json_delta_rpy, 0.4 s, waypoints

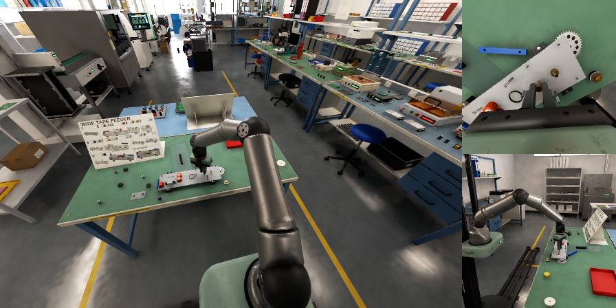R 619 165 861, 0 0 -100, -50 -87 -1, 13. Base. Camera 13 132 1565, 70 -16 -70, -22 -98 0

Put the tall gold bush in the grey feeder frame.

{"arm": {"position": {"x": -0.3, "y": -0.1, "z": -19.5}, "grip": 0.00}}
